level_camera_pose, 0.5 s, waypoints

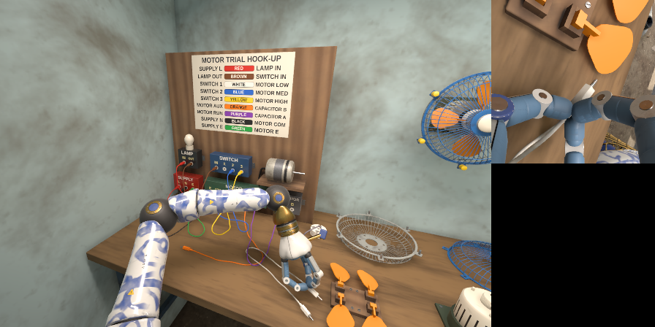R 180 503 443, 34 83 -45, -43 -28 -86, 2, tips 0 -9 133, 6 4 130, -9 7 133. Base. Camera 547, 1 33 94, 100 -2 0
R545626361534583455457472414002t500500500i500500500m500500500 B500500500

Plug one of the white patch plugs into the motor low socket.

R542617365540582459468471410000t500505497i497498498m505496496
